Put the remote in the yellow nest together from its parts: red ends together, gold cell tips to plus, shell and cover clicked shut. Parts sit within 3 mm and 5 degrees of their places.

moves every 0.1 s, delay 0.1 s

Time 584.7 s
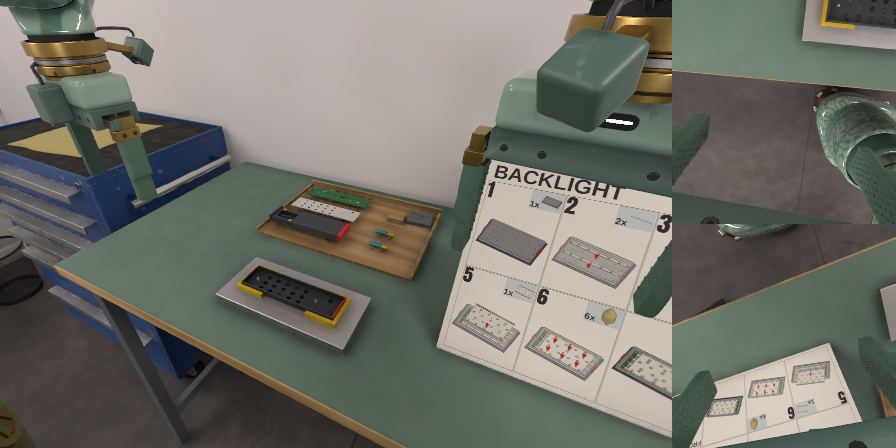C534 R537542297500600500418501557110e583495242 L431548346499600499582500443110e394491284 E535534

hold
R500498499 L500498499
R499493499e498493498 L500493499e501492498
R499487499e496487496 L499487499e500485498
R499481498e495481495 L499482498e499480498
R499478498e495478494 L499478498e499478498
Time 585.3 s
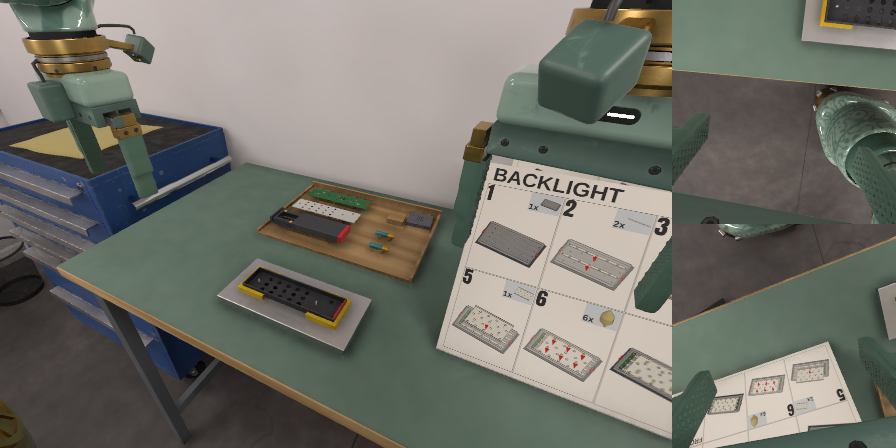C534 R538541298500600500418500557110e583495242 L431548347500600499582500443110e395490284 E535534

R500474499501500500500e493476494 L500474499501500500500e500476498
R500473500e493476494 L500473500e497480500
R500476499e493477495 L500475499e497481501
R500478499e494479496 L499479499e498480501
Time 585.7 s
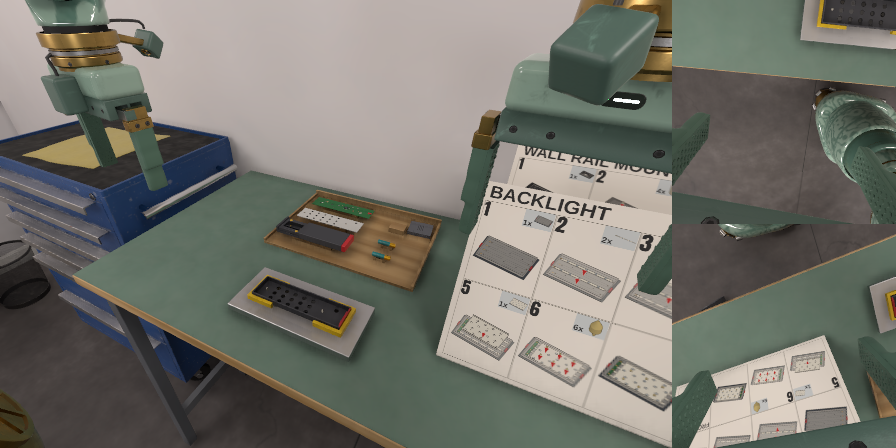C534 R540540301500600500418500557110e582494242 L434546350500600500582500443110e397489287 E535534

R500481500e495480497 L500480500e501477500
R500480500e495480497 L500480500e501477500
R500479500e494479497 L500478500e499480501
R500479499e495480497 L500479500e499480501
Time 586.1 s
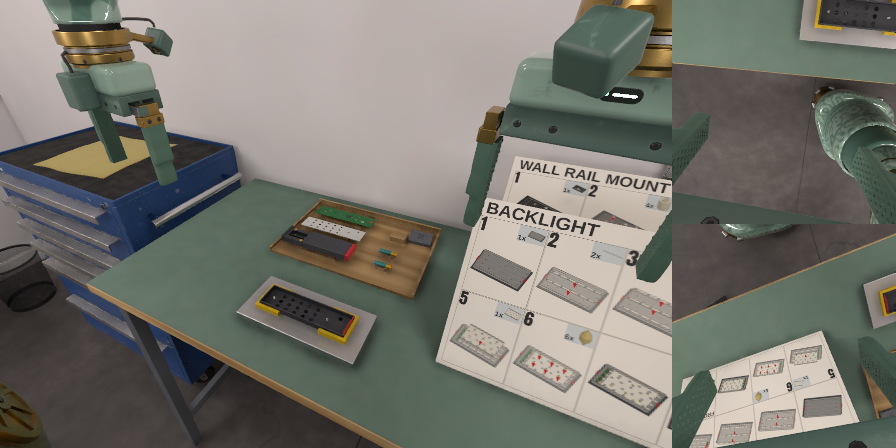C534 R542540303500600500418500557110e582494244 L435546353499600500582500443110e399489290 E535534

R500479499e495480497 L500480500e499480501
R501480500e496480498 L500480500e500479500
R501480500e496480498 L501480499e500479500
R500480500e496480498 L501479499e500479501
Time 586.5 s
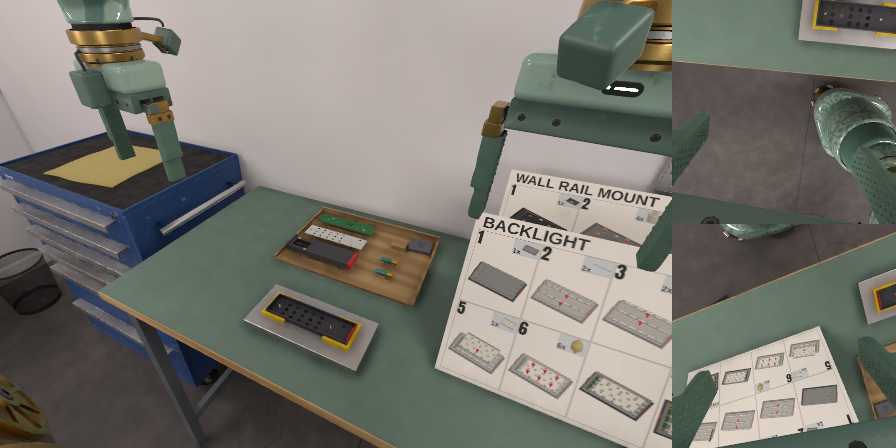C534 R544540306500600500418500557110e582494245 L437546355500600500582500443110e400489293 E535534

R500480500e496480498 L500480500e501478501
R500480500e496480499 L500480500e501478501
R500479500e496480499 L500479500e500480501
R500480500e496480499 L500479500e499481501
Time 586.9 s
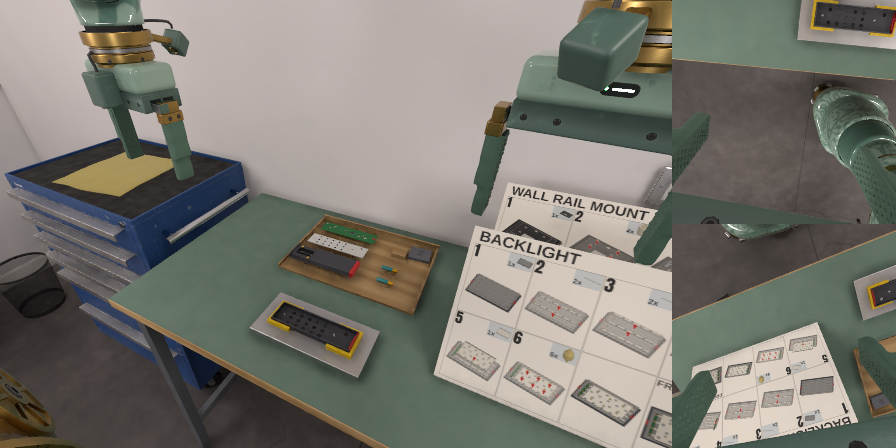C534 R545540308500600500418500557110e582495246 L439547358499600500582500443110e402489295 E535534

R500480500e496480499 L500480500499500500500e500480501
R501483500e497481499 L500483500e501479501
R501488500499500500500e499484500 L500487500e500482501
R501494499e500491501 L501493500e499490501
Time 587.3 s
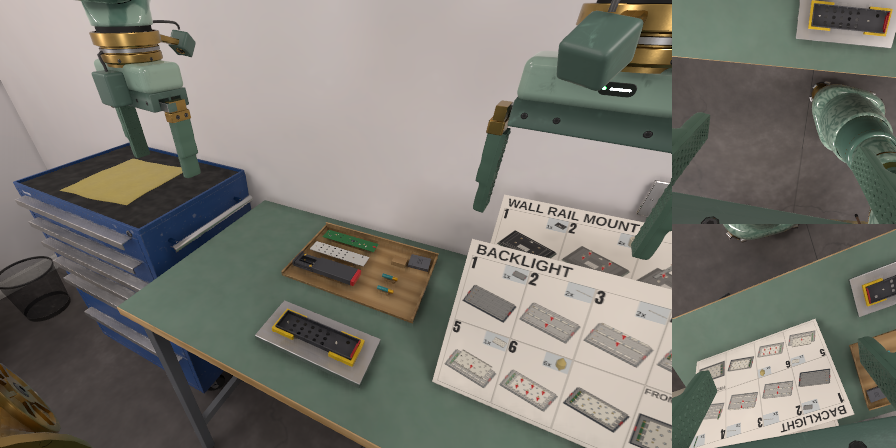C534 R547541310501600500418500557110e582495247 L440548359500600499582500443110e404489297 E535534

hold
R500499500
hold
hold
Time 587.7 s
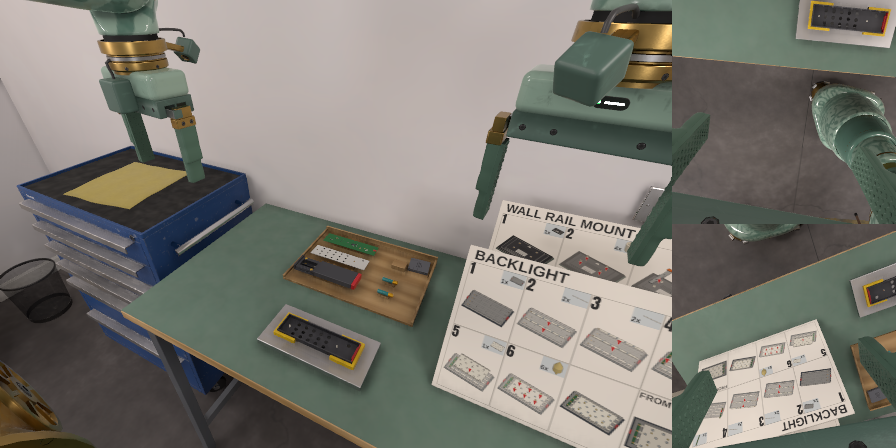C534 R547543311500600499418501557110e582496248 L441549360499600499582500443110e404490298 E535534

hold
B501500502
B503501507
B505502514
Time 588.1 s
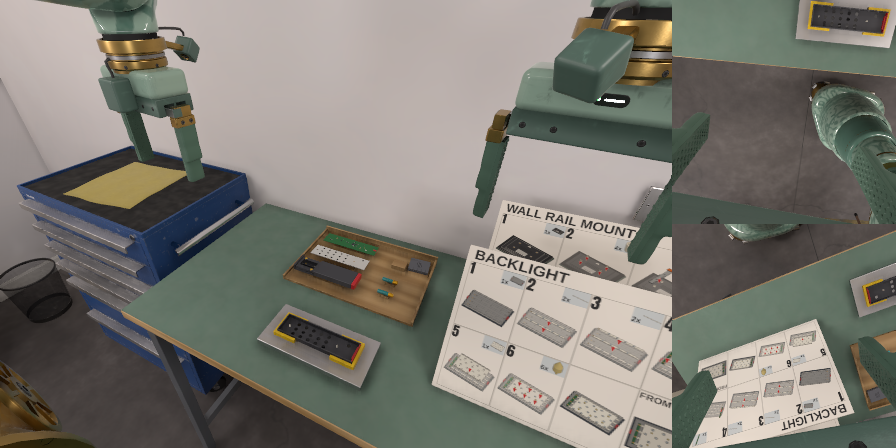C534 R547542311500600499418501557110e582496248 L441549360499600499582500443110e404490298 E535534

B508503521
B511504529
B514506536
B516507543
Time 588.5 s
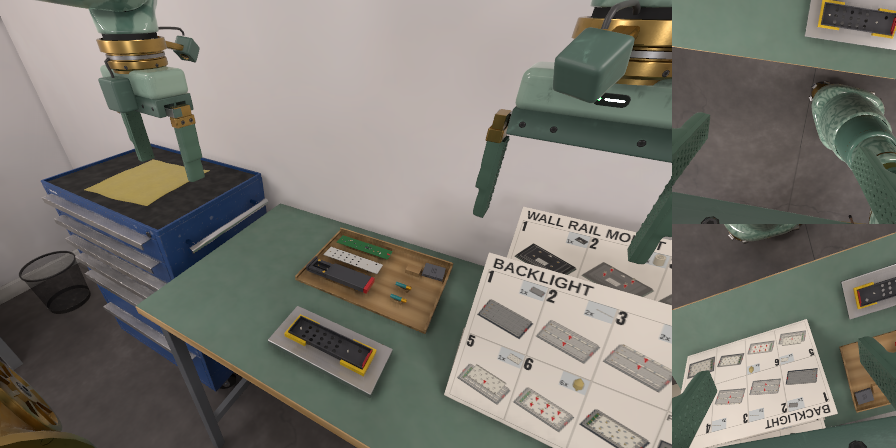C534 R547542311500600500418501557110e582496248 L441549360499600499582500443110e404490298 E535534

B519508549
B521509555
B523510560
B525511565
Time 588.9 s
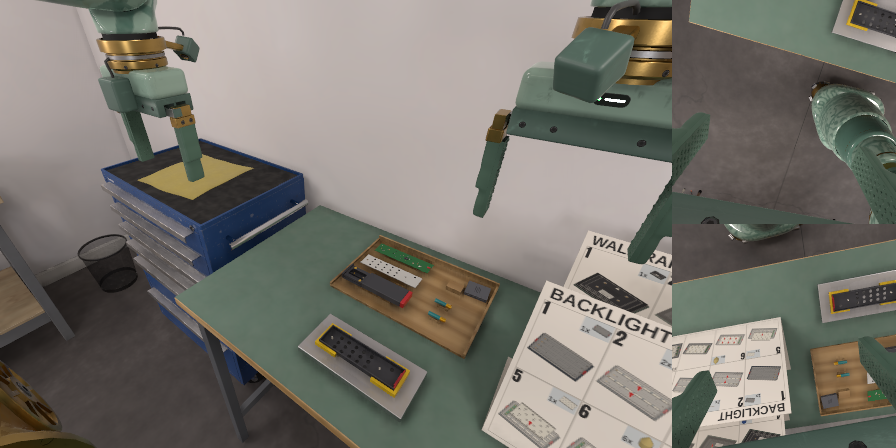C534 R547542311500600499418501557110e582496248 L441549360499600499582500443110e403490298 E535534

B526511570
B527512574
B529513577
B530514579
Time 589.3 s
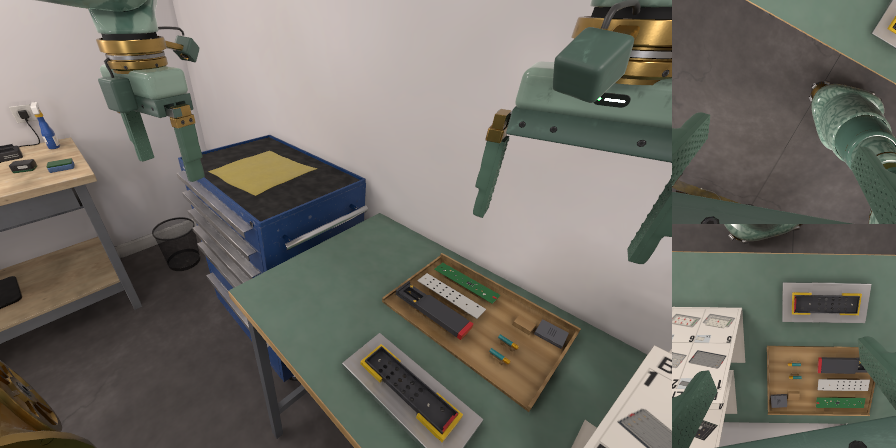C534 R547542311500600499418501557110e581496248 L441549360499600499582500443110e403490298 E535534

B531514581
B531514582
B531514583
B531514583
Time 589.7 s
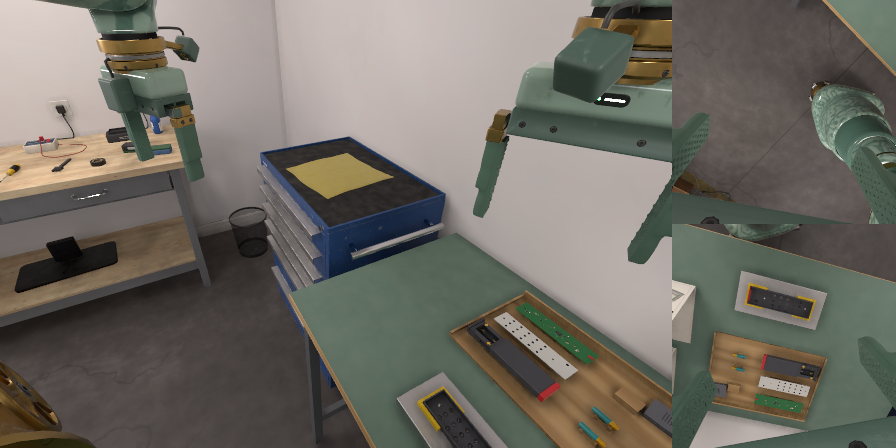C534 R547542311500600499418501557110e581496248 L441549360500600499582500443110e403490298 E535534

B531514582
B530514580
B529513577
B528512575
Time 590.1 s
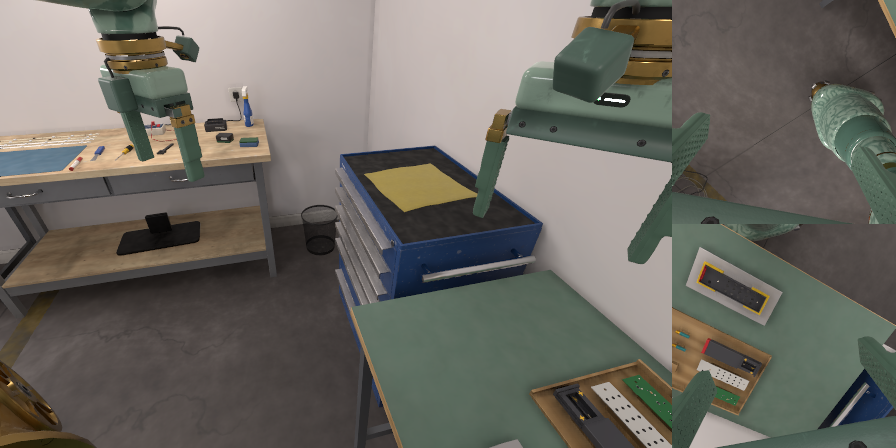C534 R547542311500600499418501557110e581496248 L441549360500600499582500443110e403490298 E535534

B527512571
B525511567
B523510562
B522509557
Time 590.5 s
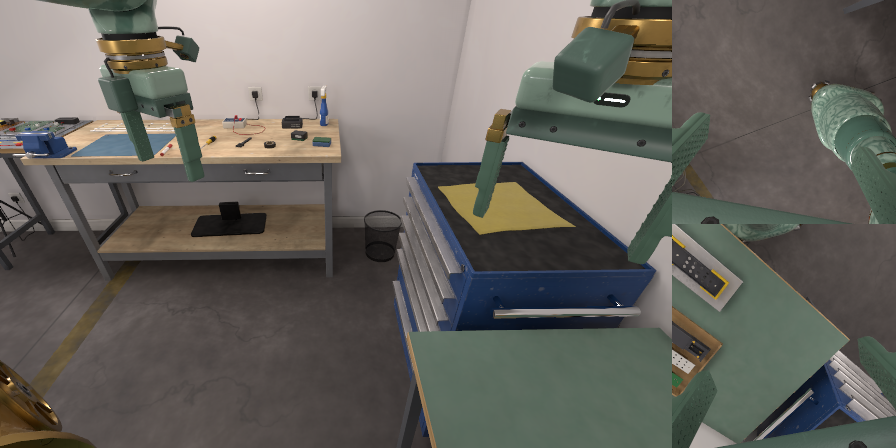C534 R547542311500600499418501557110e581496248 L441549360500600499582500443110e403490298 E535534

B520509551
B517507545
B514506539
B512505532
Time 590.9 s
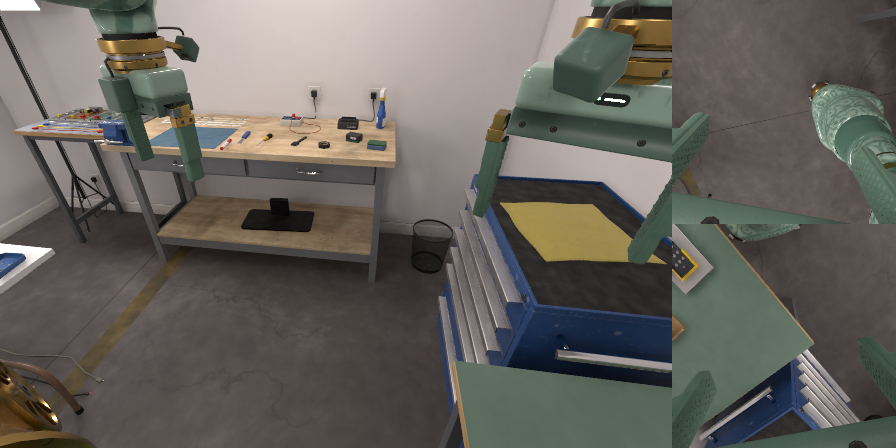C534 R547542310500600499418501557110e581496247 L441549360500600499582500443110e403490298 E535534

B510504524
B507502517
B503501509
L500499498
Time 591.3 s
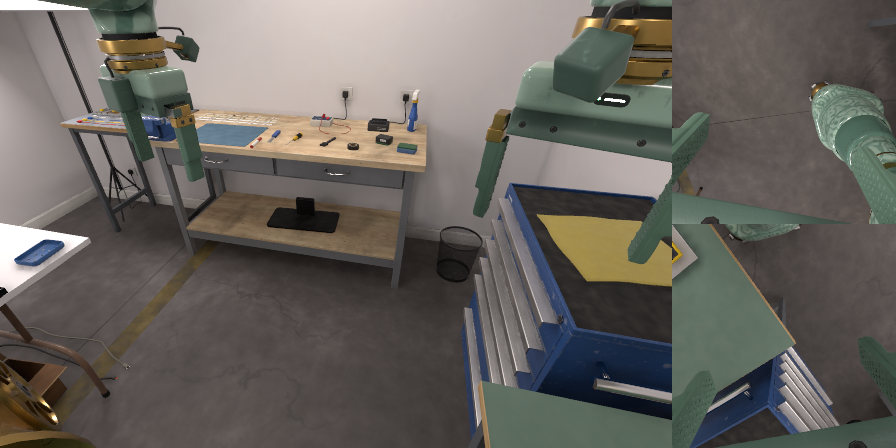C534 R547542310501600499418501557110e582496247 L441549360500600499582500443110e404490298 E535534

hold
hold
hold
hold
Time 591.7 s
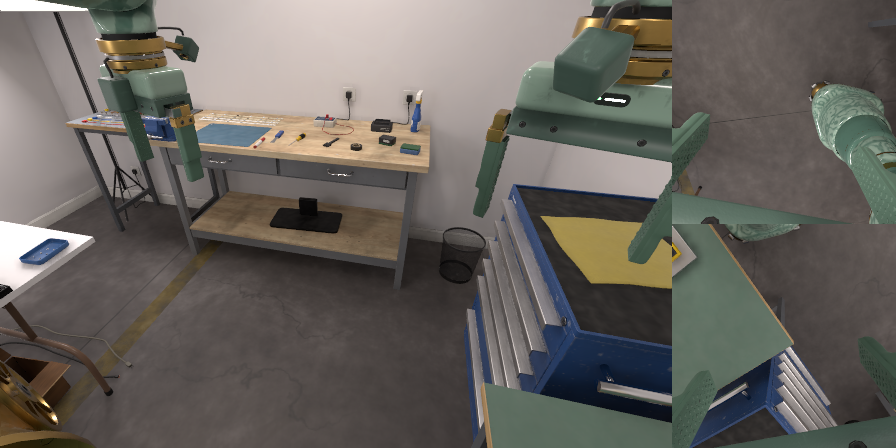C534 R547542311500600500418501557110e582496248 L441549360500600499582500443110e404490298 E535534

E494503
E473512
E442527
E407542
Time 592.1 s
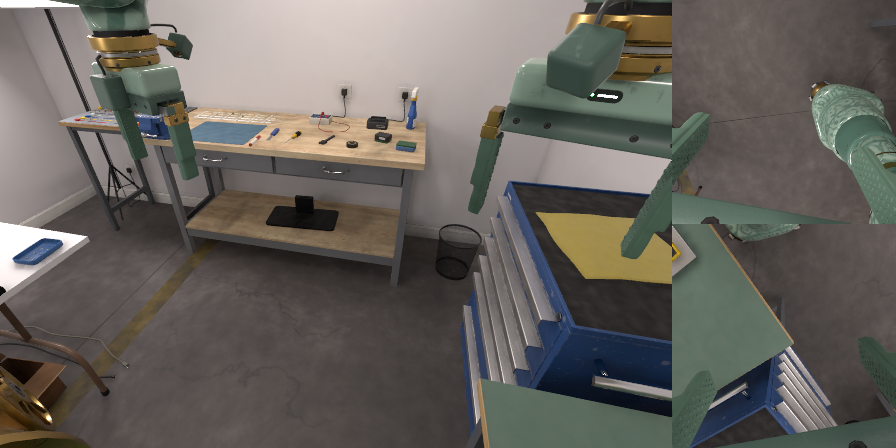C534 R545542312500600499416501555110e581495250 L437549358500600499584500445110e401489295 E533534

E379555
E363563
E360565
E372559
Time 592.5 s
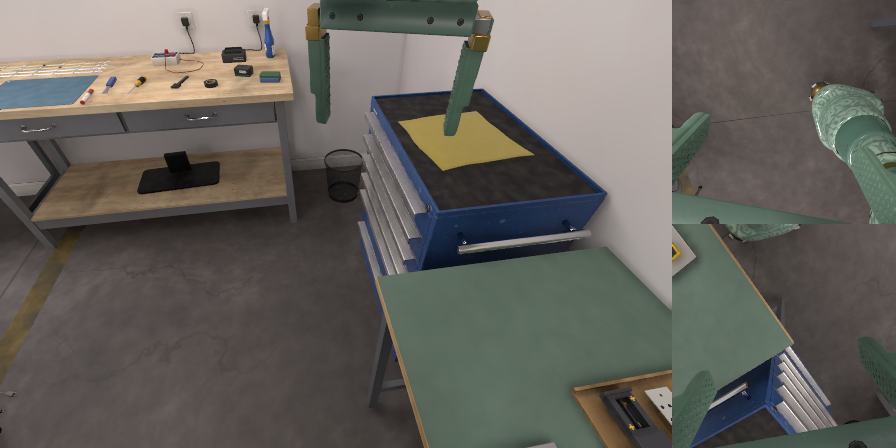C546 R504538326501600500401501513110e563491286 L387545321500600499599500487110e382485248 E507546

E396547
E432531
hold
hold
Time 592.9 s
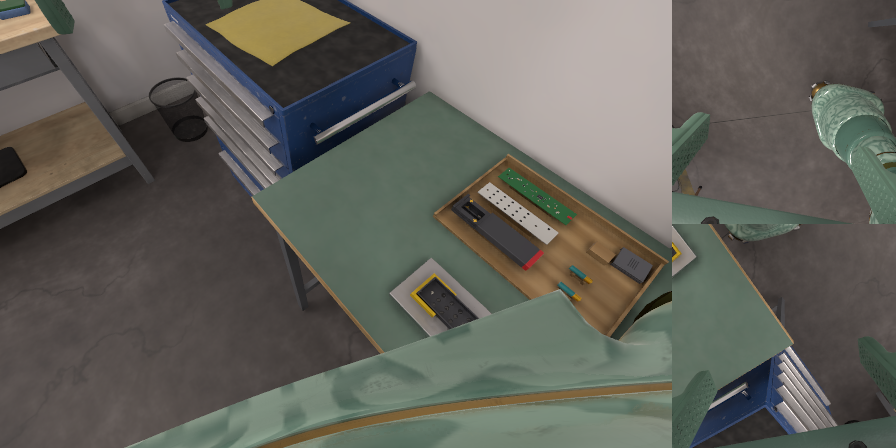C559 R459534321501600500406501465110e530487313 L358541261500600499594500535110e388481196 E480559

hold
hold
hold
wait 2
B497497498
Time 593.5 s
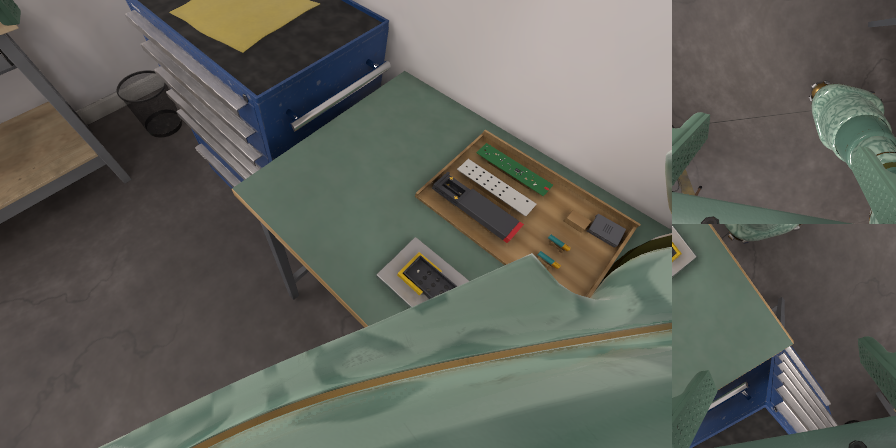C560 R455534319501600500408501461110e526487315 L357540255500600499592500539110e390481191 E477560

B489489493
B480480487
B474474483
B472472482
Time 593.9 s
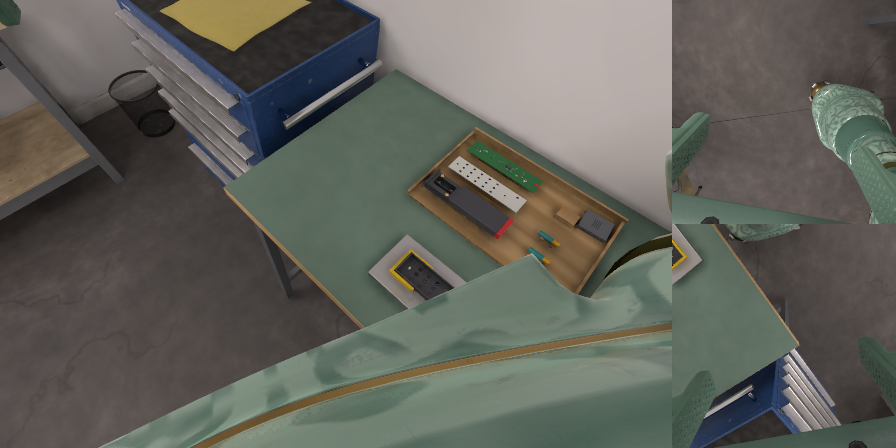C560 R455534319501600500408501461110e528487315 L357541255501600499592499539110e391481190 E477560

B475475483
B481482487
B491491494
hold
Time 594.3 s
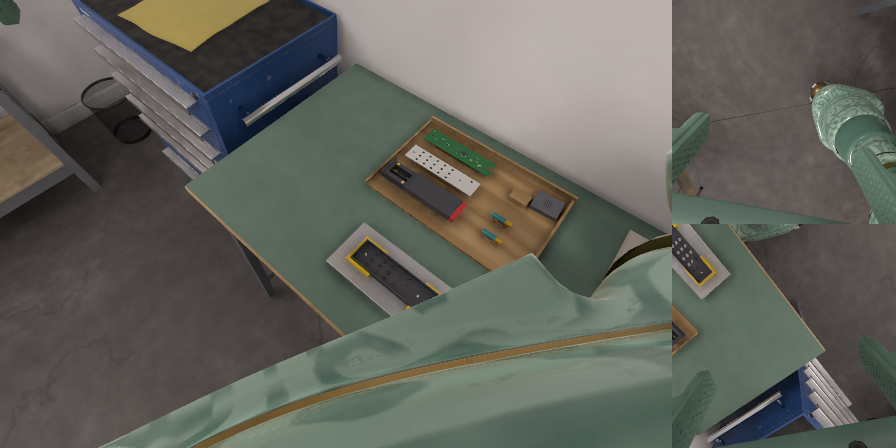C560 R455533319500600500408500461110e525487316 L356540255500600499592500539110e388481191 E477560

hold
hold
hold
hold
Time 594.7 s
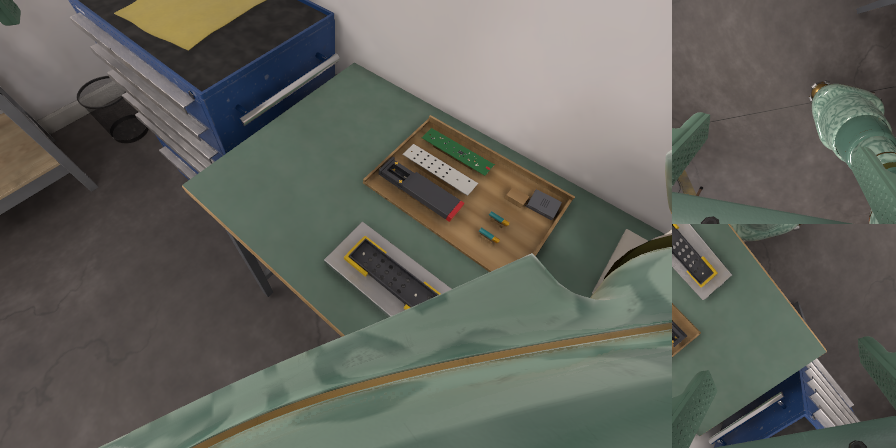C560 R455534319501600500408501461110e527487315 L357541255501600499592500539110e390481190 E477560

hold
hold
R505505503500503500500
R513510506500507500500
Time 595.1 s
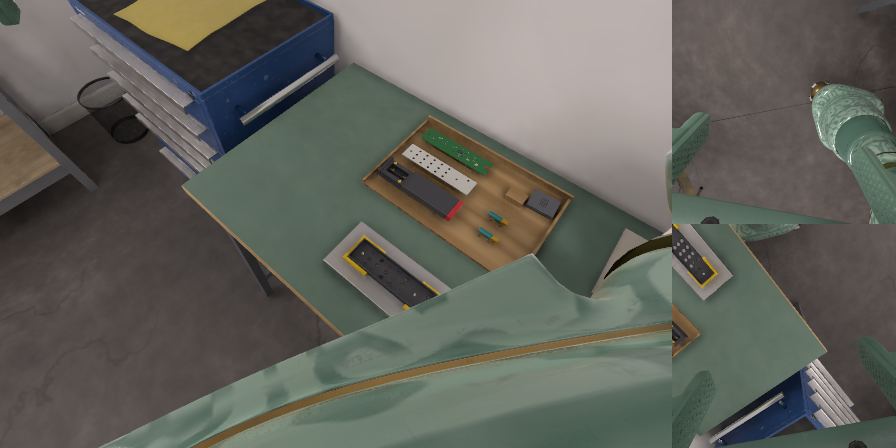C560 R455534319501600500408501461110e526487315 L357540255500600499592500539110e390481190 E477560

R525520513500516500500
R535529519500524500500
R542536522500530500500
R545538524500533500500
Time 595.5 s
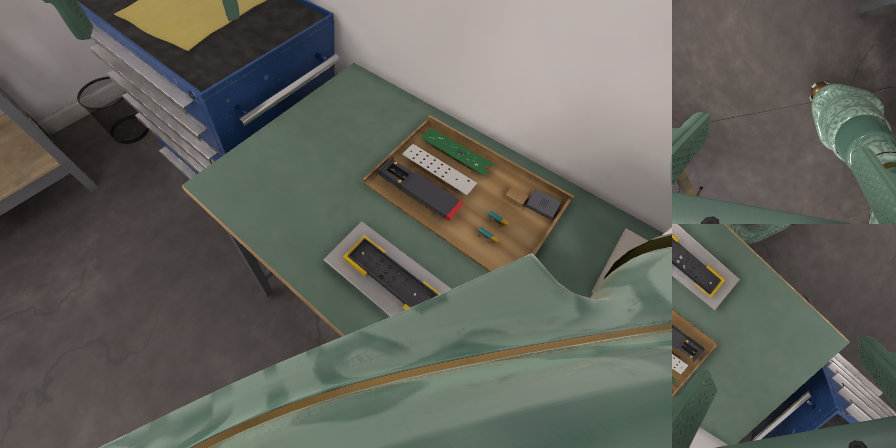C560 R462540323501600500403501477110e536491322 L357540255500600499592500539110e390481191 E477560

R547539524500534500500
R547539524500534500460
R547539524499534500460
R546539524499534500460
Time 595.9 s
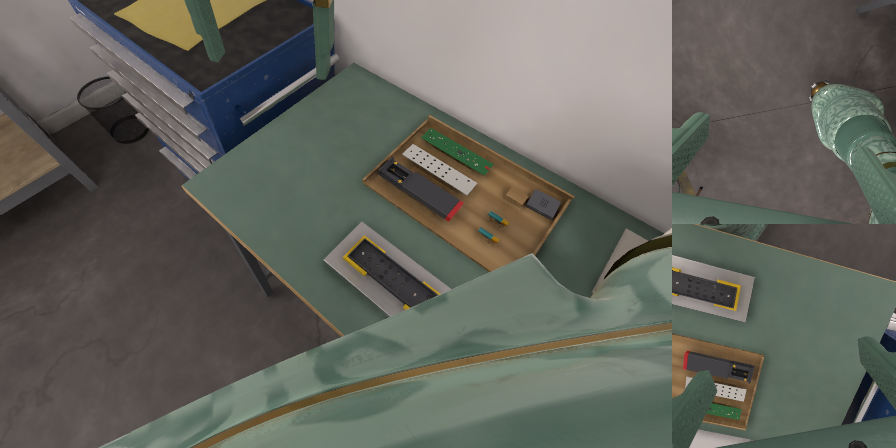C560 R484559334500600500405500530110e556500329 L357540255501600499592500539110e390481190 E477560

R546539524500534499500
R546539524501534499500
R546539524500534500500
R547539524500534500474
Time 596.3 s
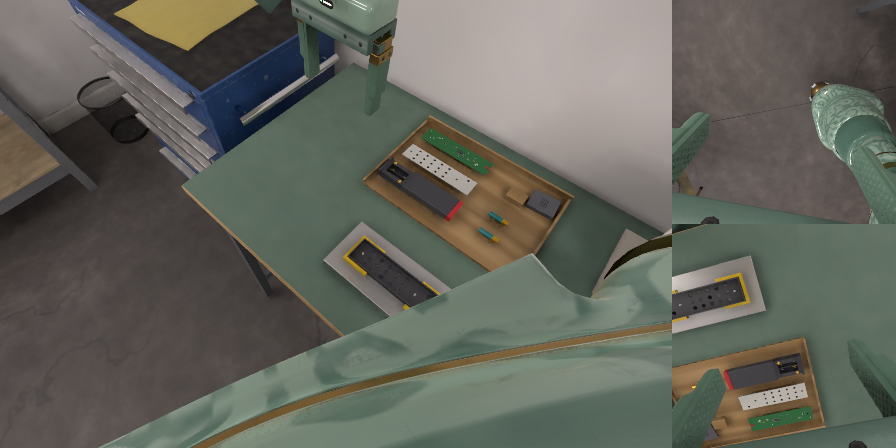C560 R503576344500600500431500573080e574511331 L357540255501600499592500539110e390481190 E477560

R547539524500534499500
R546539524501534499500
R546539524501534500500
R546540524501534500500
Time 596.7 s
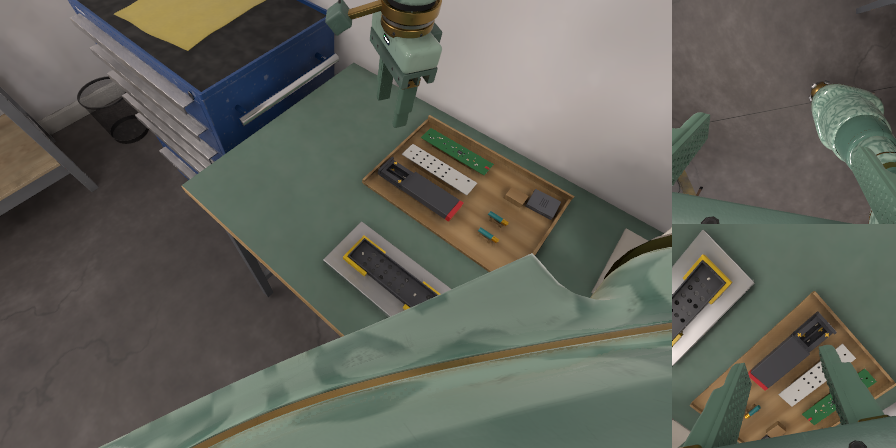C560 R523593355500600499475501597054e588522328 L357540255500600499592500539110e389481190 E477560

R546541524500533500500
R544542523500533500500
R541545522501534500500
R538547520501533499500
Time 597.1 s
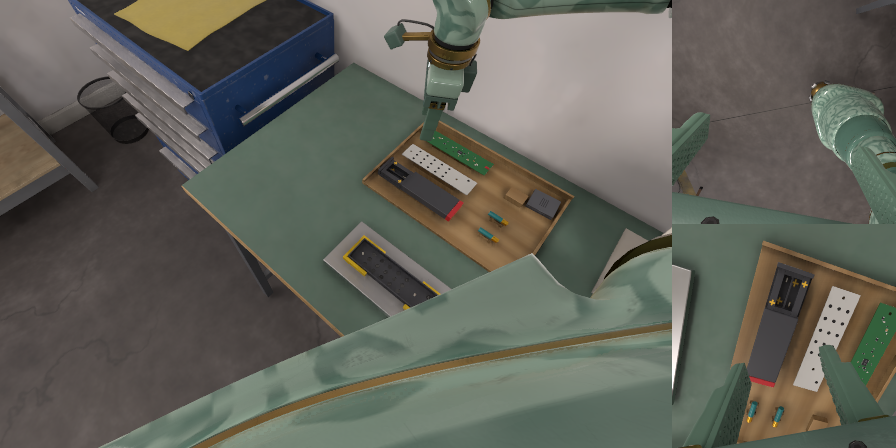C560 R542611365500600499525501597054e598532324 L357540255500600499592500539110e389481190 E477560

R531547516501529499500
R522544512501524500500
R511534507501514500500
R503523503501506500500e493509504
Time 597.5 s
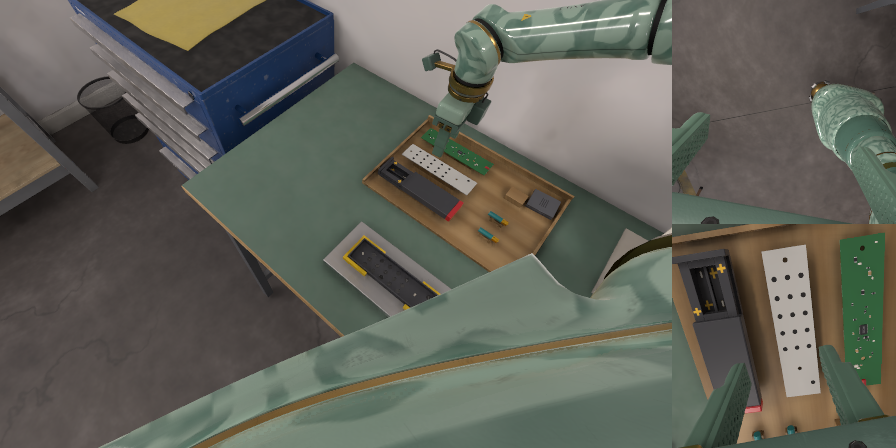C560 R556631371500600500564500577054e598541324 L357540255500600499592500539110e389481190 E477560

R499511501e494502504
Re498500501
hold
hold
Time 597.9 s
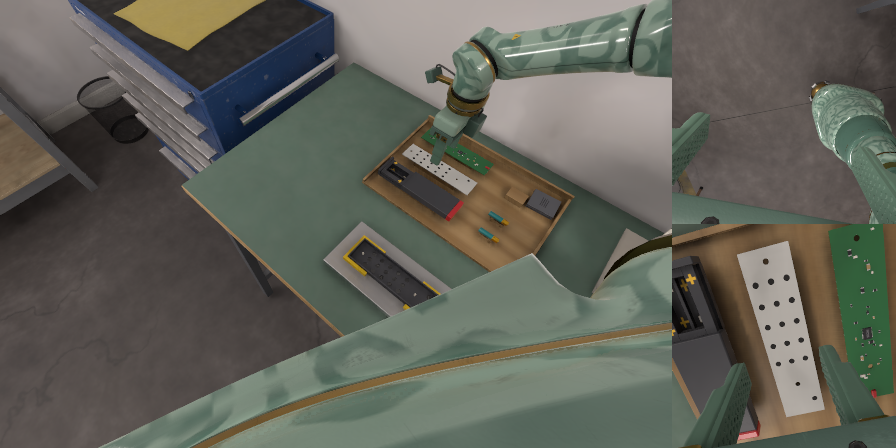C560 R557637372500600500568500574054e596543325 L357540255500600499592500539110e390481190 E477560

R500507500
R501516500
R502523500500499501500
R502526500
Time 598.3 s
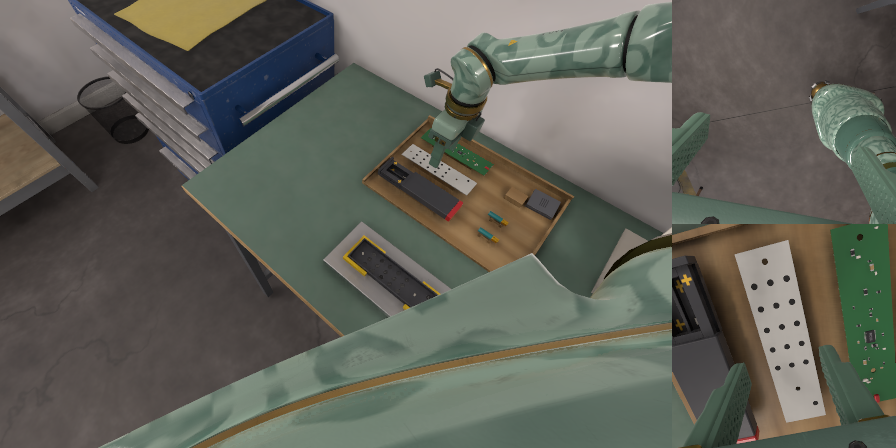C560 R557640372500600500568500574054e595545325 L357540255500600499592500539110e389481191 E477560

R502521500500499500500
R501514500
R500506500
R500502500500500500485
